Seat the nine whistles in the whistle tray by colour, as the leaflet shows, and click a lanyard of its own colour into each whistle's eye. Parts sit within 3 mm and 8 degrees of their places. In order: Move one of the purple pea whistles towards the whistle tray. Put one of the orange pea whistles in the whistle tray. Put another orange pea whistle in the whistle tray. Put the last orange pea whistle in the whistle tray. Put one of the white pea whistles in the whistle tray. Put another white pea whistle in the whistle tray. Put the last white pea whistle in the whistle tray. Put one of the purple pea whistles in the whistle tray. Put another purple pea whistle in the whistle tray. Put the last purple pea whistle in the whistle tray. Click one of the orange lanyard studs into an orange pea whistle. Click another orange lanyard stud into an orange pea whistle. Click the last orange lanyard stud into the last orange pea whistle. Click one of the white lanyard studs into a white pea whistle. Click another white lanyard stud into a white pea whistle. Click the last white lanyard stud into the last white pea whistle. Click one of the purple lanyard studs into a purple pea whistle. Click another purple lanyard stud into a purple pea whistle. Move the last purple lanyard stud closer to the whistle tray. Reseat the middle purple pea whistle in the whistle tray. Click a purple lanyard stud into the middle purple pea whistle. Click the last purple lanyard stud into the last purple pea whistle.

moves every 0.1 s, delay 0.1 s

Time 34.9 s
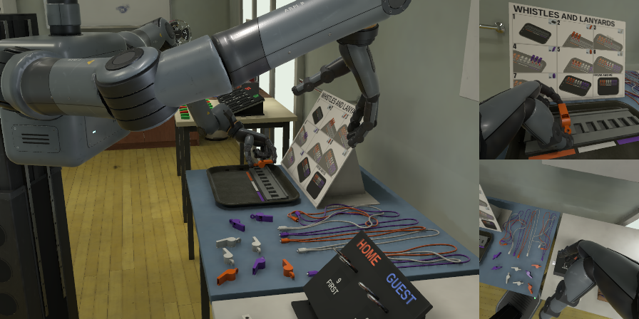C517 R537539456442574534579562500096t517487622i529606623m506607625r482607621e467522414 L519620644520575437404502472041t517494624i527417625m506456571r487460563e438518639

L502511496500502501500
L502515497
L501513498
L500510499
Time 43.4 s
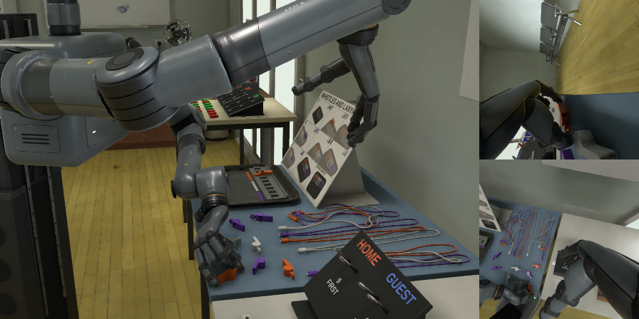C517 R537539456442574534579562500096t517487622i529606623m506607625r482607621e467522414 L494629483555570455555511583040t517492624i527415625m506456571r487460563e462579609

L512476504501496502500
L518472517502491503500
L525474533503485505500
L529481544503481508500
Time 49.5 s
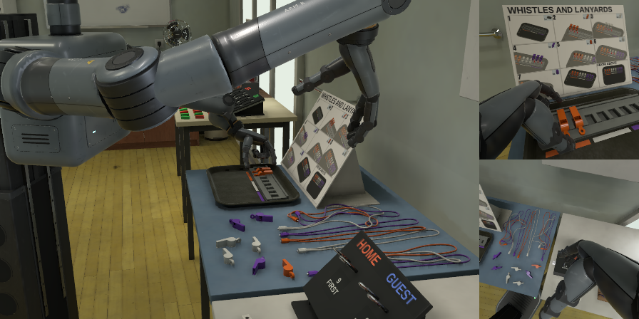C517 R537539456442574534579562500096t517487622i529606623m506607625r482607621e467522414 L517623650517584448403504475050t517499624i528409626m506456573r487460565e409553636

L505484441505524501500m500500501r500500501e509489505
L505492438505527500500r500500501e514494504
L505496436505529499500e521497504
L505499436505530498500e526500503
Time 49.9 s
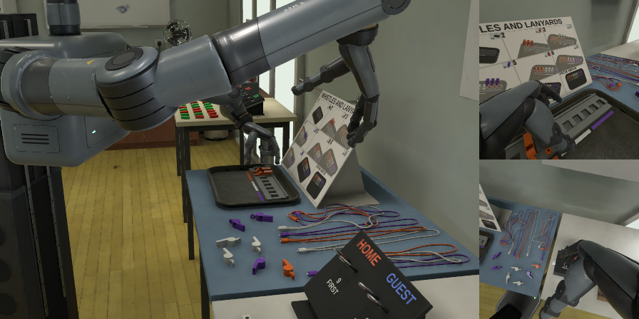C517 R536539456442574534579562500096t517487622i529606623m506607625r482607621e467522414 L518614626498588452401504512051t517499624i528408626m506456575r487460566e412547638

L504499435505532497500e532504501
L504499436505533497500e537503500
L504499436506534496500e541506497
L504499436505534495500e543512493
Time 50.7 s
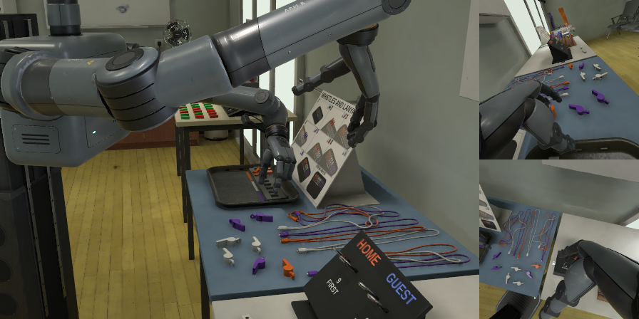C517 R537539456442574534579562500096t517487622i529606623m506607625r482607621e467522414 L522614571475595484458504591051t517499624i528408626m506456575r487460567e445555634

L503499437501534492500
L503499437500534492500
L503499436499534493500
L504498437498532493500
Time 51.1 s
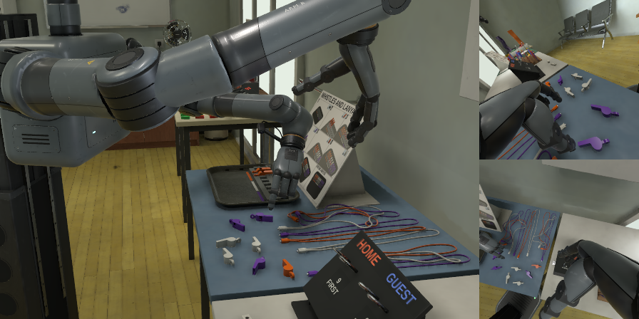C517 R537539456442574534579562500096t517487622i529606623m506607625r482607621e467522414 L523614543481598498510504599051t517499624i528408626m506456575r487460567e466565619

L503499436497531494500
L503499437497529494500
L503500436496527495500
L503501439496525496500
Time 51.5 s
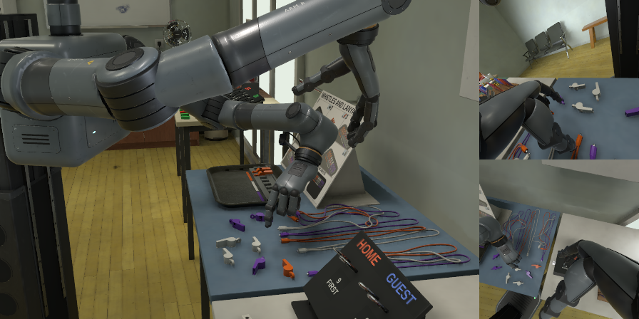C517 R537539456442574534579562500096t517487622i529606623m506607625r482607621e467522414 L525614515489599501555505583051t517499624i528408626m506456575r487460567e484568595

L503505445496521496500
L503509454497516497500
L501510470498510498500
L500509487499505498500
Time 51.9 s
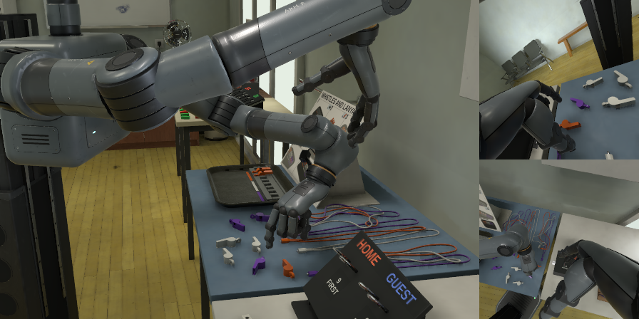C517 R537539456442574534579562500096t517487622i529606623m506607625r482607621e467522414 L527617490494600499580505560051t517499624i528408626m506456575r487460567e492565568

hold
L501501501
hold
hold
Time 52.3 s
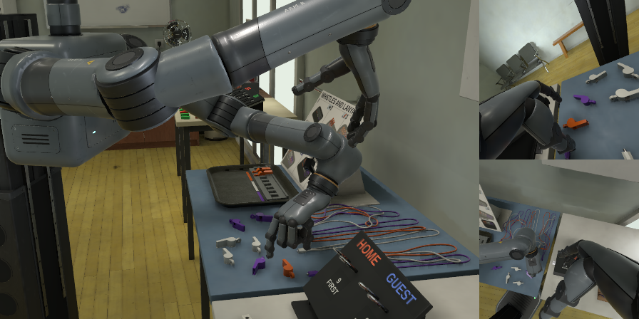C517 R537539456442574534579562500096t517487622i529606623m506607625r482607621e467522414 L527619487495600499582504556051t517499624i528408626m506456575r487460567e493564563

hold
L499501500t500495500i500503499
L499503500t500490500i499508499
L500506500t500489500i499510500
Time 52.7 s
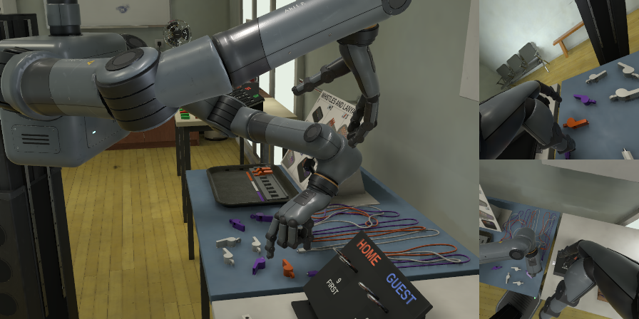C517 R537539456442574534579562500096t517487622i529606623m506607625r482607621e467522414 L527619487496600499582504557051t517499624i528408626m506456575r487460567e493564564

L500508499t500489500i499512500
L499509499t500490500i499512500
L499510499t500491500i499506500
L500510499499500499500i500505500
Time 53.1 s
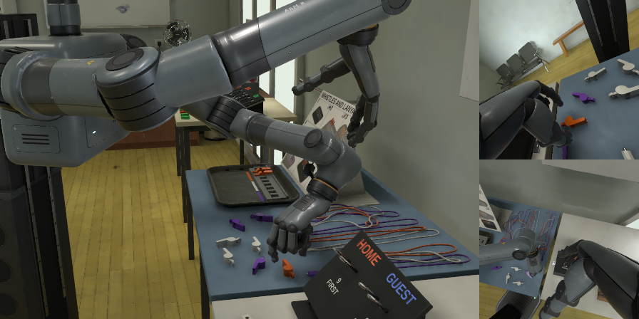C517 R537539456442574534579562500096t517487622i529606623m506607625r482607621e467522414 L527622487496600499582504557030t517486624i526422625m506456575r487460567e492565562

L500510499t500501500i500504500
L500510500t501493498i499514497m500500498r500500498
L500510500t500499500i500501500m500500501r500499500
L500509500t500492499i499506499m500500499r500500499e500499498
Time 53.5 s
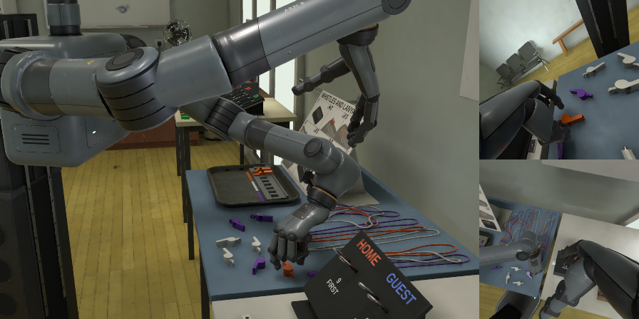C517 R537539456442574534579562500096t517487622i529606623m506607625r482607621e467522414 L527627486496600498582504557022t517481624i526430625m506456575r487460567e491566561

L499507500t499502500i500494501m500500501r500500501
L500503500
L500501500t500503501
hold
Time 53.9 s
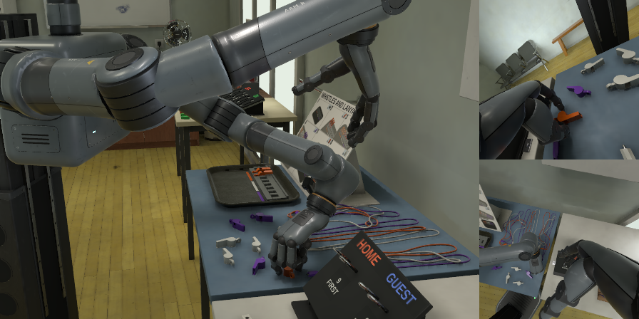C517 R537539456442574534579562500096t517487622i529606623m506607625r482607621e467522414 L526630486496600498582504557017t517477623i525432624m506456574r487460566e491566560

hold
Lt500495500i500504500
Lt500493500
hold
Lt500495500i500504501
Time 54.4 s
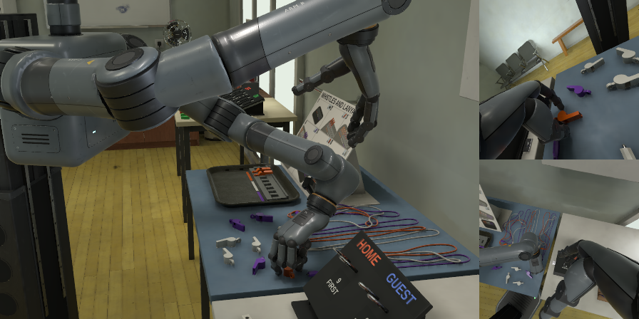C517 R537539456442574534579562500096t517487622i529606623m506607625r482607621e467522414 L527630486496600498582504557016t517476624i526431625m506456575r487460567e491566560

Lt500495500
Lt500495500i500505500
Lt500495500i499507500
Lt500499499i500503499
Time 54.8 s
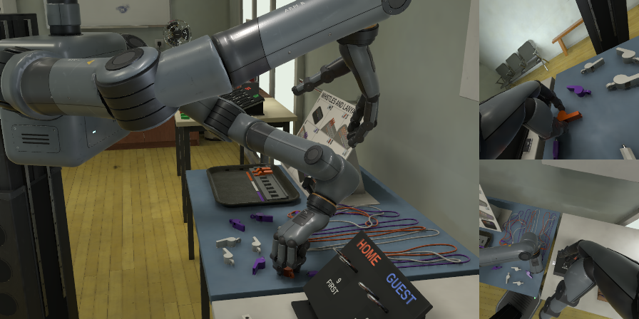C517 R537539456442574534579562500096t517487622i529606623m506607625r482607621e467522414 L527630486496600498582504557008t517470624i525435626m506456575r487460567e491566560

Lt501496498i500506498m500500499r500500499
Lt501493498i499507497m500500497r500500497
Lt501492498
Lm500500497r500500497
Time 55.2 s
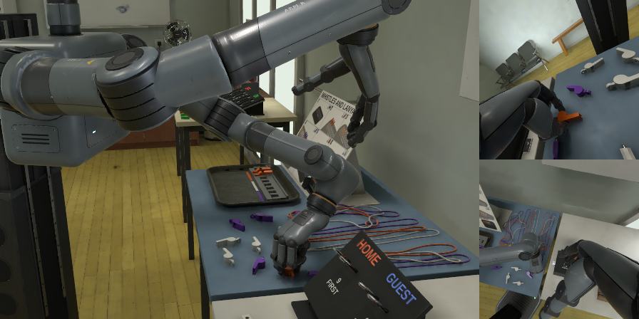C517 R537539456442574534579562500096t517487622i529606623m506607625r482607621e467522414 L527630486496600498582504557007t517470623i525437625m506456574r487460566e491566561

Lm500500497r500500497
Lm500500497r500500497
Lm500500497r500500497
L500498500
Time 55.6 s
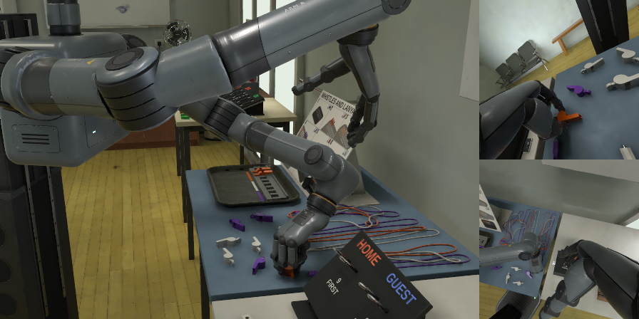C517 R537539456442574534579562500096t517487622i529606623m506607625r482607621e467522414 L527630486496600498582504557006t516469623i525437625m506456570r487460562e491566560

L500493500m500500497r500499498
L498487505500498500500
L495482513500495500500
L491484528500489500500m500499498r500499499
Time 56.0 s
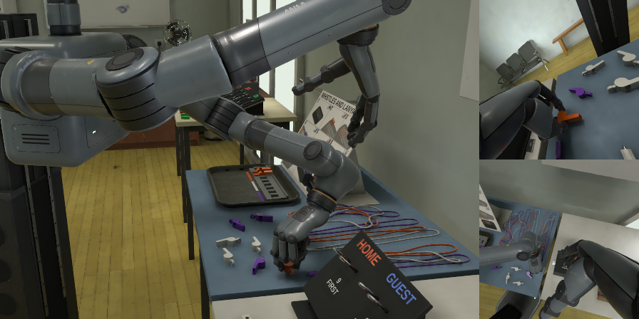C517 R537539456442574534579562500096t517487622i529606623m506607625r482607621e467522414 L526627487497600498582504558006t516469623i525437625m506456567r487459559e491566563

L487491544500481501500
L483497555500475501500
L482499558500471501500
L481500557500469501500
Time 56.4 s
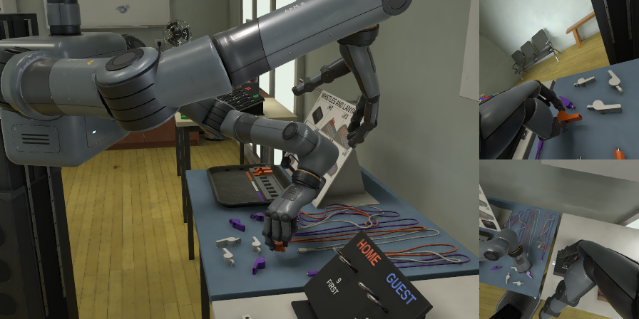C517 R537539456442574534579562500096t517487622i529606623m506607625r482607621e467522414 L522622504498600497564504577007t516469623i525437625m506455565r487458558e484572589

L481501556500467501500
L482501557500466501500
L483501556500467501500
L483501557500468501500
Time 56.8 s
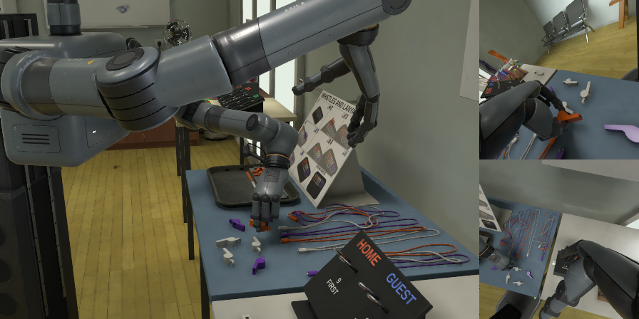C517 R537539456442574534579562500096t517487622i529606623m506607625r482607621e467522414 L514622529499600496520504598007t516469623i525437625m506455565r487458558e461571618

L483501556500470501500
L484503553501473501500
L486507547501478500500t503493498
L490512535500485500500
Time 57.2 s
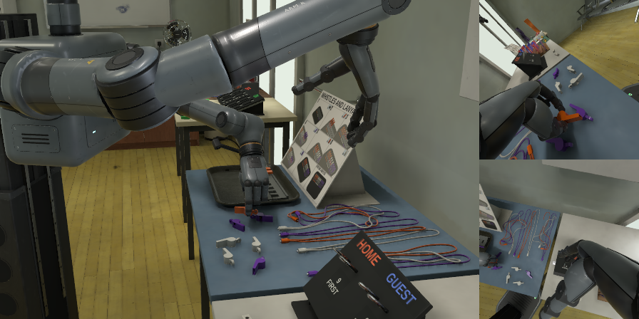C517 R536539456442574534579562500096t517487622i529606623m506607625r482607621e467522414 L506623554500600496475504597007t516469623i525437625m506455565r487458558e435558635

L495516519500493500500
L499516508
L500512502
L500506500
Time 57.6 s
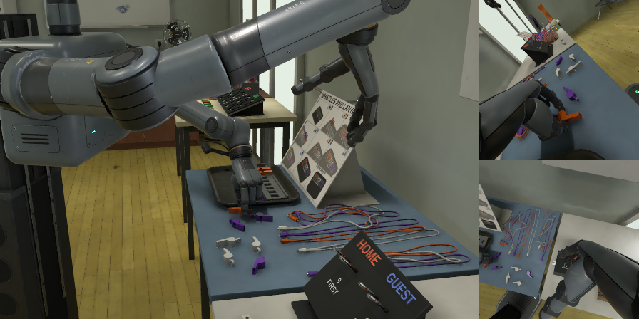C517 R536539456442574534579562500096t517487622i529606623m506607625r482607621e467522414 L503629564501600495462505592007t517469623i525437625m506455565r487458558e426554637

hold
hold
hold
hold
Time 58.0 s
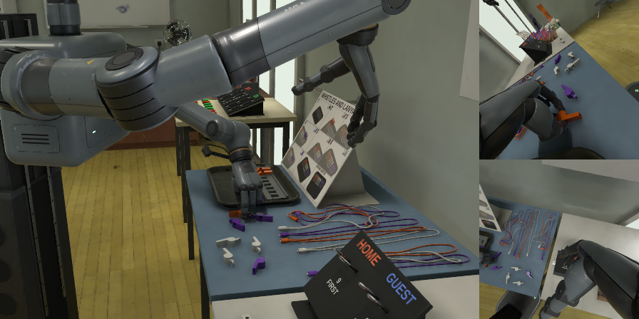C517 R536539456442574534579562500096t517487622i529606623m506607625r482607621e467522414 L503630564501600496462504592007t517469623i525437625m506455565r487458558e426555637

L500500500500499500500t501497499i500503499
Lt500501500i500501500
Li500499500
Lt500501500i500498500
Lt500502500i500497500
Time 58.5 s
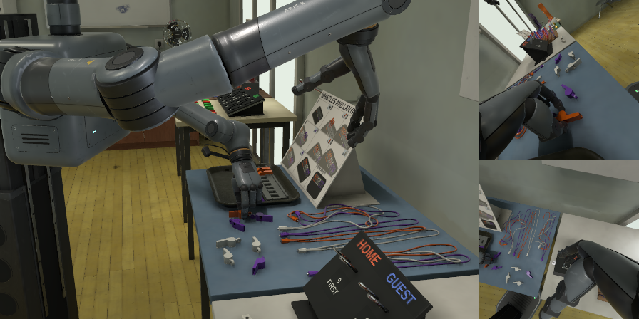C517 R536539456442574534579562500096t517487622i529606623m506607625r482607621e467522414 L503630564501600496461504592008t517470623i525436625m506455565r487458558e426555637

L500499500t500503500i500497500
L500494500t500509500i501492500m500501504r500501503
L500489500500502500500t500514500i501488500m500500506r500501505
L499486500501509497500t500518500i501484500m500500506r500502506
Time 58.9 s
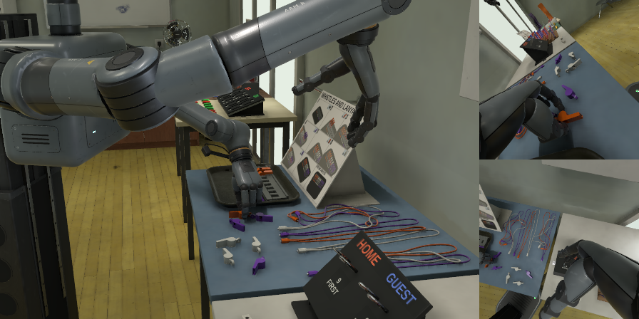C517 R537539456442574534579562500096t517487622i529606623m506607625r482607621e467522414 L504629564501600496461504592014t517474623i525432625m506455565r487458559e426555637

L498484500502517492500t500519500i502482500m500500506r500501505
L498487500501524488500t500516500i501485500r500501504
L497491500500528487500m500501503r500500502
L498492501499529486500
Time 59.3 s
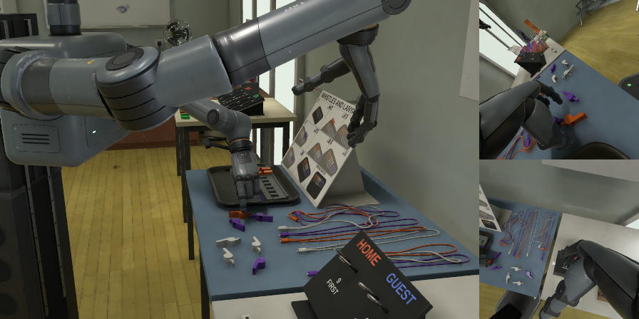C517 R537539456442574534579562500096t517487622i529606623m506607625r482607621e467522414 L503623564511599496484506599045t517495623i527412625m506456573r487460565e428549639

L498492502497530486500m500500501
L498493502495530486500
L499494503494530486500
L499494503492530487500
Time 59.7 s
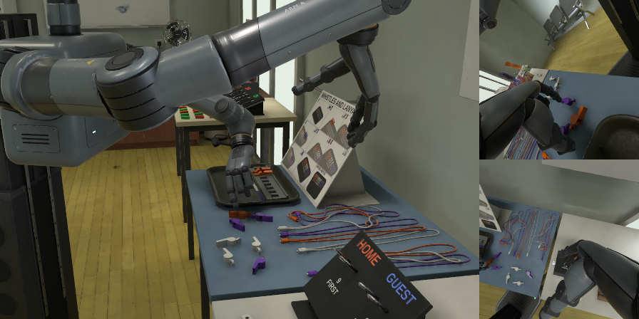C517 R537539456442574534579562500096t517487622i529606623m506607625r482607621e467522414 L503619564528595484530508595051t517500623i528408625m506456575r487460566e428549639

L499494503491530488500
L499494503490531490500
L499495504489531491500
L499500504487530492500
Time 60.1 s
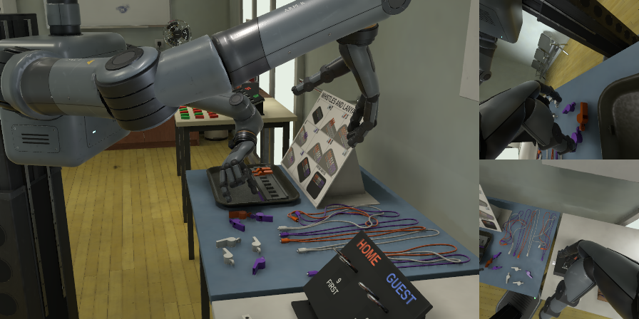C517 R536539456442574534579562500096t517487622i529606623m506607625r482607621e467522414 L502616564532585457570509570051t517500623i528408625m506456575r487460566e430556636

L499505504487529494500
L500508503488527496500e527515488
L502509502489524498500
L502506501493516499500
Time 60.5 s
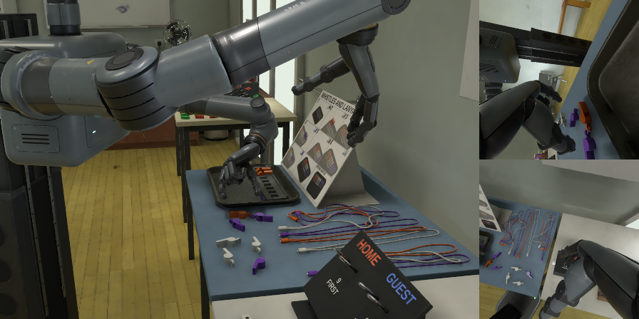C517 R536539456442574534579561500096t517487622i529606623m506607625r482607621e467522414 L501617565515571431594511531051t517500623i528408625m506456575r487460566e439563632

L500504500497508499500
L499502500499503500500
L500500500500501500500
hold
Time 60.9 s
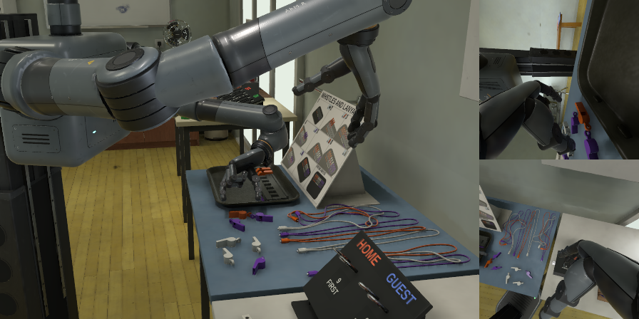C517 R537539456442574534579562500096t517487622i529606623m506607625r482607621e467522414 L501619565504565425598512515051t517500623i528408625m506456575r487460566e444566629

hold
hold
hold
L499503500
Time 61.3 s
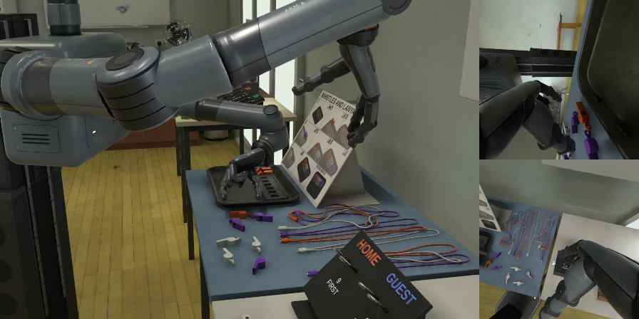C517 R537539456442574534579562500096t517487622i529606623m506607625r482607621e467522414 L501619565503566425598512515051t517500623i528408625m506456575r487460566e444566629

L499508499
L499514498499502500500
L499518497499503499500
L500519498
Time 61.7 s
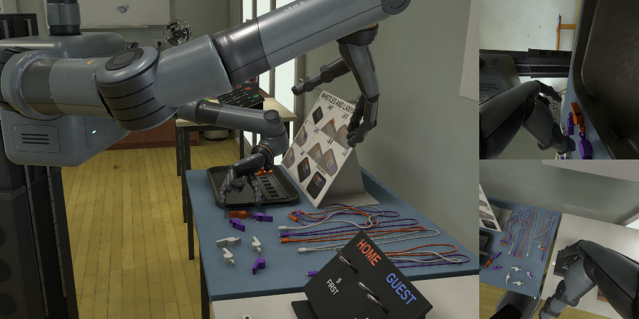C517 R536539456442574534579562500096t517487622i529606623m506607625r482607621e467522414 L501622564503565424598512513051t517500623i528408625m506456575r487460566e445568628

L500517499
L500512500
L499507500
hold
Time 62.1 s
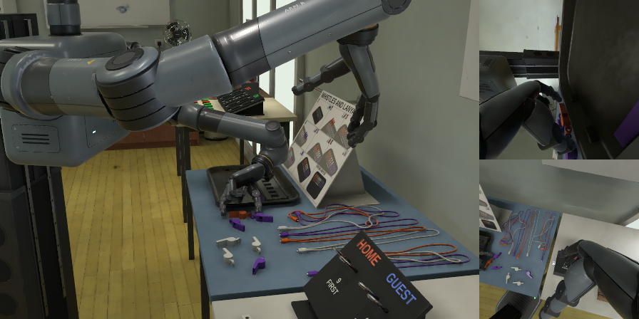C517 R537539456442574534579562500096t517487622i529606623m506607625r482607621e467522414 L501630564502565424599511512051t517500623i528408625m506456575r487460566e446571625

L500501500
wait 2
Lt501497500i500502500
Lt500491500i499507500
Lt501488500i499511500
Lt501498500i500501500
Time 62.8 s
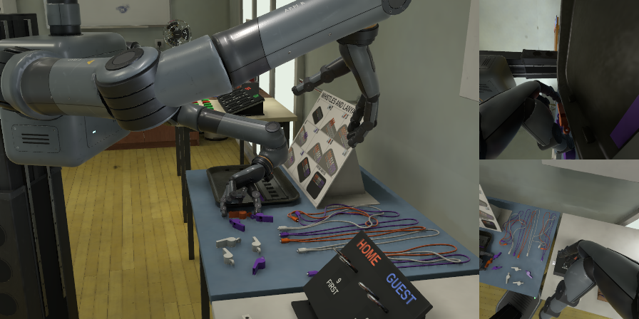C517 R537539456442574534579562500096t517487622i529606623m506607625r482607621e467522414 L501630564502565424599511512045t516495623i527412625m506456575r487460566e446571625

Lt501497500i500502500m500500499r500500499
Lt500497500i500502500m500500498r500500498
Lm500500497
Lr500500498
hold
Lt501498500m500500499
hold
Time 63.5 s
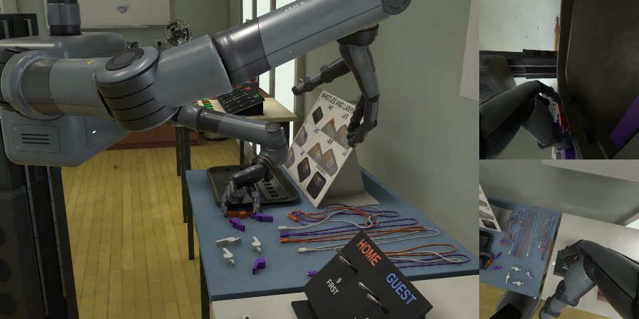C517 R537539456442574534579562500096t517487622i529606623m506607625r482607621e467522414 L501630564502565424599511512039t516491623i527415625m506456572r487460564e446571625

L500499500
L500495500
L499488500501499500500
L499478503503494500500
L500471508506488501500e484478519
